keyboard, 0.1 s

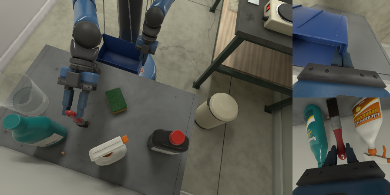R -158 481 137, -16 45 -88, 98 -2 -19, 30. L 59 698 469, -14 92 -36, 95 3 -30, 7. Camera 1564, 11 92 37, 99 -12 0

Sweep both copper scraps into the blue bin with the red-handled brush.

R> d1 f6 w3 x30 L> f1 s3 x7
